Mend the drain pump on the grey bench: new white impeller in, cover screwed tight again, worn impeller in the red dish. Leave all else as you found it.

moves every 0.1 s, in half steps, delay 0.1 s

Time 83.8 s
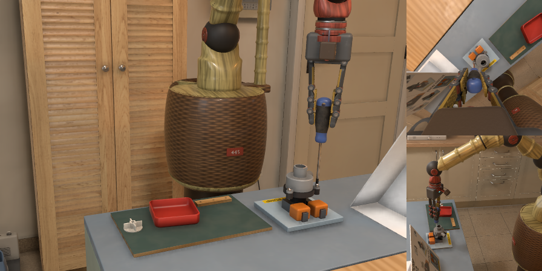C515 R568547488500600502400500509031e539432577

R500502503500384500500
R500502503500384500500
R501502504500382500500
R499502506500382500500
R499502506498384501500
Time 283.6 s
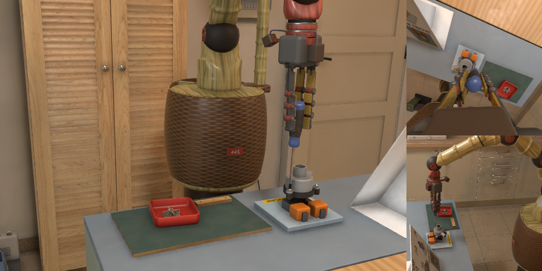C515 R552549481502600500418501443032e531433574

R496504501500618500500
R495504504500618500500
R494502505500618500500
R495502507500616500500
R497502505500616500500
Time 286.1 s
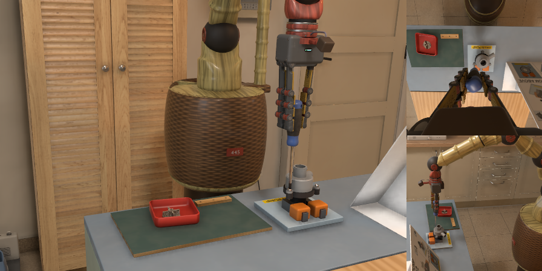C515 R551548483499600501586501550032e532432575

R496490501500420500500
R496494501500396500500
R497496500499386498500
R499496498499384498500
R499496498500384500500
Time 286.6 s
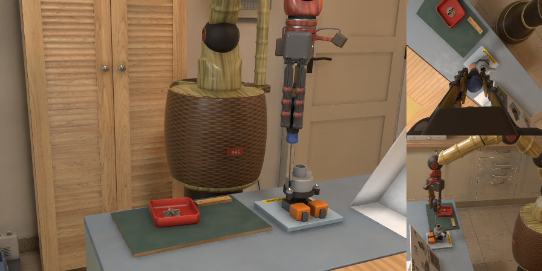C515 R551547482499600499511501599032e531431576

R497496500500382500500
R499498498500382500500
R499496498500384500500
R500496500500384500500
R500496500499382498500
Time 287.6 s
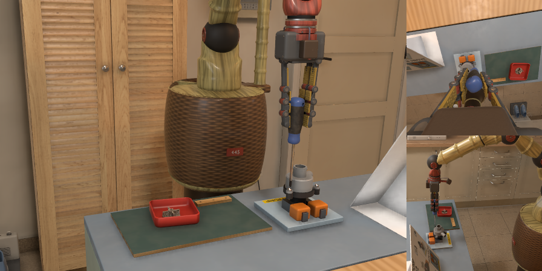C515 R552547481501600499414501449032e531432575

R501496504500382500500
R501496504499382498500
R501496504499384498500
R499498506500384500500
R499500506500386500500
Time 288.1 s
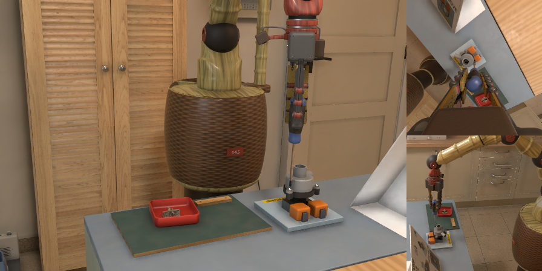C515 R552547482501600501507501400032e531433574

R499502506500406500500
R498502504500432500500
R498504504499464498500
R497504502499490498500
R497506502500512500500
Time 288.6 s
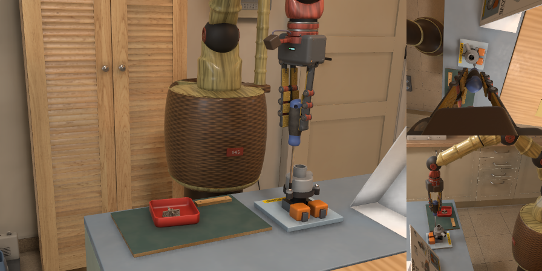C515 R552549482501600501557501418032e532433574

R498506501500528500500
R498508501500542500500
R500506500500554500500
R500506500500578500500
R499506498500598500500
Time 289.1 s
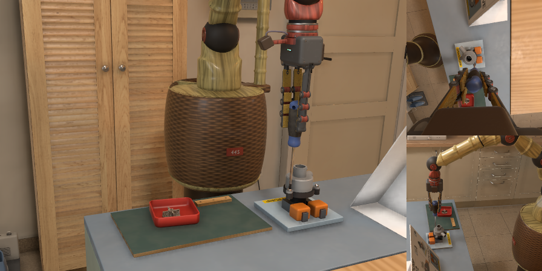C515 R552549482501600501514501401032e532434573

R497506500500608500500
R497506500500610500500
R496506501500610500500
R496506501500610500500
R494506502500612500500
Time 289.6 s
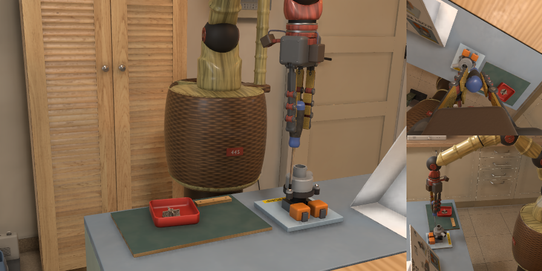C515 R552549481501600500424501435032e531433573

R494506502500612500500
R495506504500612500500
R497506505500608500500
R497506505500582500500
R497506505500552500500
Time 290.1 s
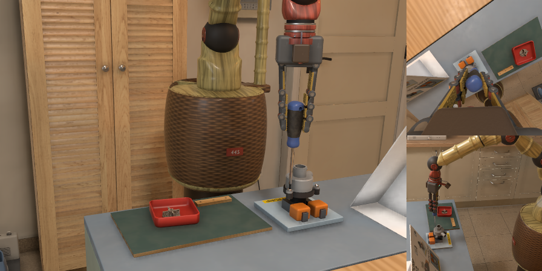C515 R551549481501600498401501516032e531433574

R498504504501528502500
R499504506
R499504506502506499500
hold
R499500506
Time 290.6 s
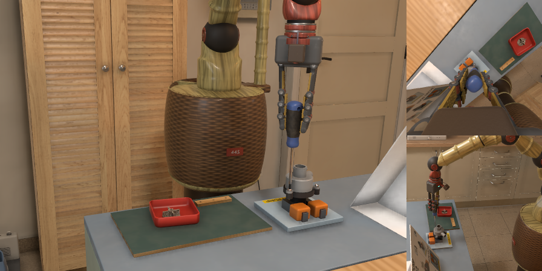C515 R551549481500600498405501531032e531433575

R498480501
R496454498
R489422493500496500500
R478402492497484500500
R454440493494460499500
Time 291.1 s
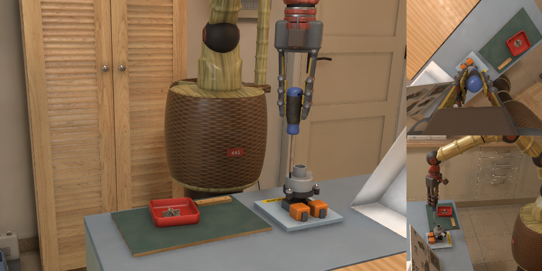C515 R549537480500600498404501527032e529428578

R431476483490438500500
R411502481485422504500
R399516485479410509500
R396520485477404513500
R397520482481402518500
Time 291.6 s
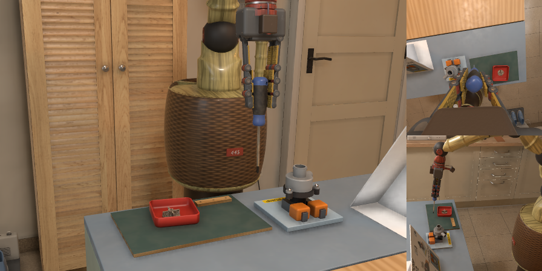C515 R525537475502599484411495454031e519425582

R401524468492402522500
R406524452504402525500
R411526438513406526500
R413524434517410522500
R422528442518414519500
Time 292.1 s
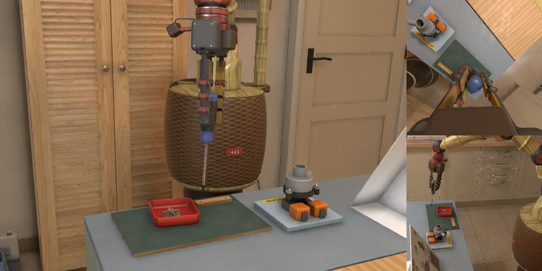C515 R502544463497599488475488404031e512434571

R429530454515418519500
R445540469508434517500
R462548481503450513500
R479554493500470510500
R493554498499486506507
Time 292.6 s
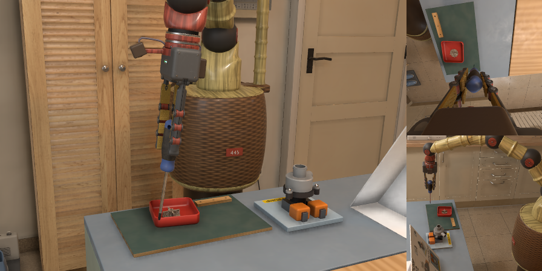C515 R485557452488599495537500407031e506452555

R503548500
R506538501
R520526510
R538516519497502500500
R555520528497504500500
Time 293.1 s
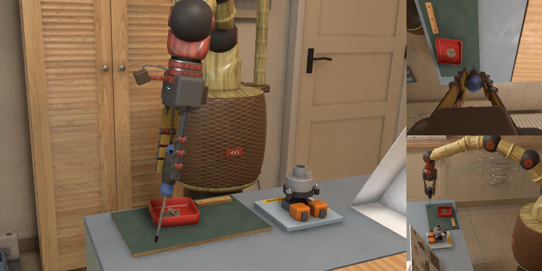C515 R489567453487599494539499408032e508455554

R563528532497506500500
R563536532497506500500
R559542530496504498500
R553548529496502498500
R548552529495502497500
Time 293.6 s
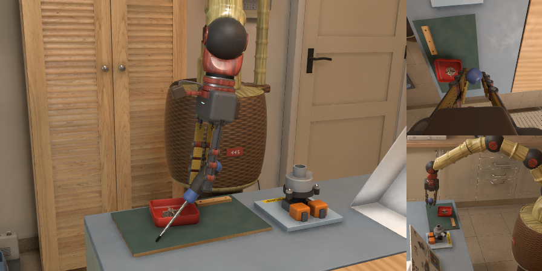C515 R504576460486599490536495407033e514452556

R541558524493502498500
R536560520492500496500
R530558515493498498500
R520554512493496498500
R512544509493496498500
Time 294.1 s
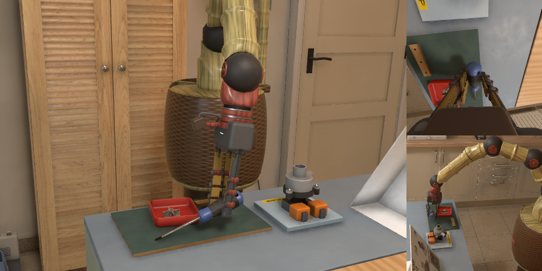C515 R514594465488598483536489408032e519457556

R508532507
R504516505497498500500
R502504503
hold
hold
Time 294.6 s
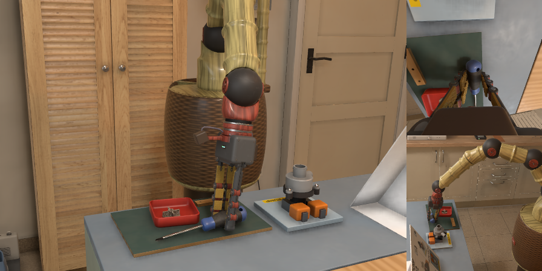C515 R515599465489598481538486408032e520459555

R502500503500500500520
hold
hold
hold
hold
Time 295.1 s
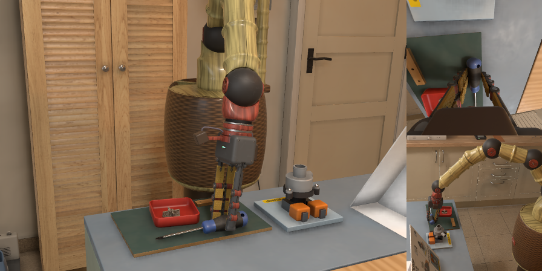C515 R515599465489598481538486409044e520460555

R501500504
hold
hold
hold
hold
R501476504
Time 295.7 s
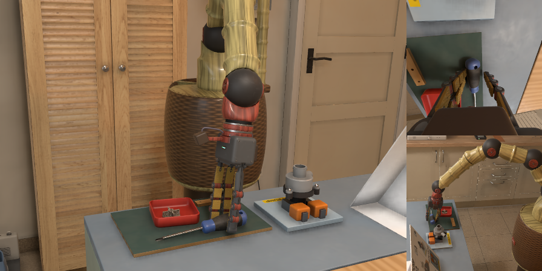C515 R515599465489598481538486409051e520460555

R501452504
R501428507499504498500
R501420517499510493500
R502426542500522484500
R502438567501536476500
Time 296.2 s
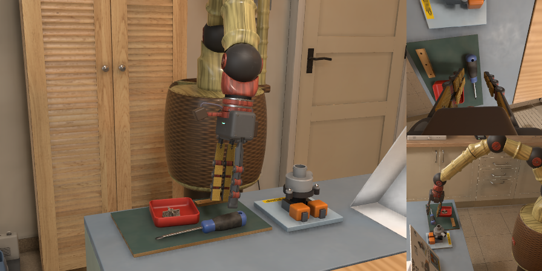C515 R515583469493598481529484406052e518447563

R501446583501546472500
R501446588501548469500
R502450590503550468500
R502450587503550468500
R502452587503548468500
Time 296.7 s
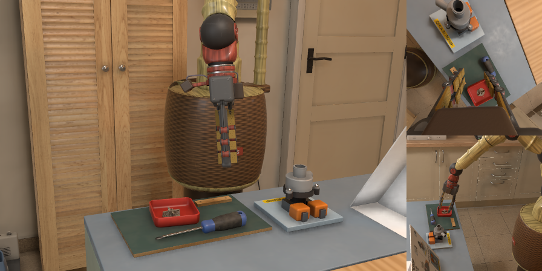C515 R516570492513597479480482404052e512430582

R502450587501548466500
R502452587503548468500
R500452584503546468500
R501458573502540473500
R500468558503532478500
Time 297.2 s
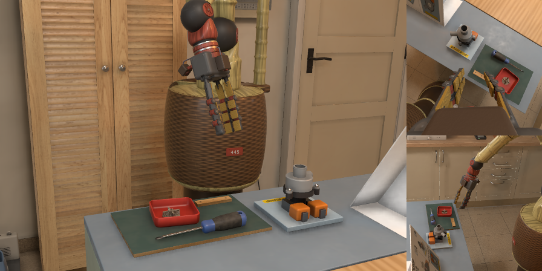C515 R516557514529591470439493421052e509419606

R502478542502522483500
R501484527501514489500
R501490514502508496500
R501496507502502499500
hold
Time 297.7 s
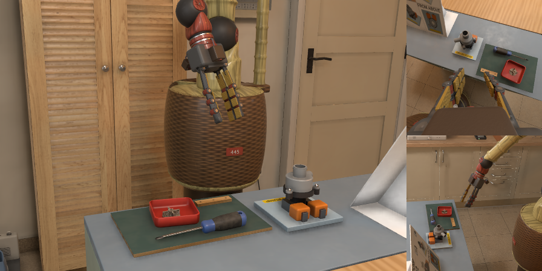C515 R517554521533588467429500430052e509417613

hold
hold
hold
hold
hold
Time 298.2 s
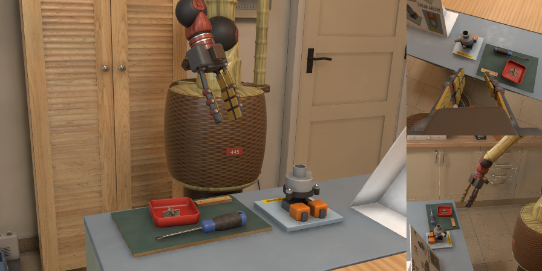C515 R516554521533588467429500430052e509417613

hold
hold
hold
hold
hold
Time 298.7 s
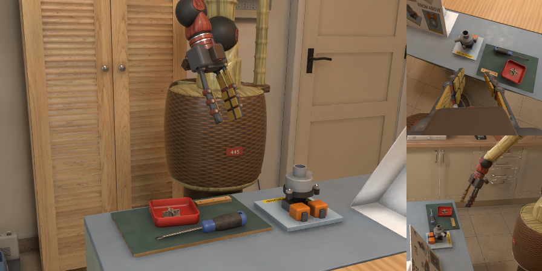C515 R516554521533588467429500430052e509417613

done
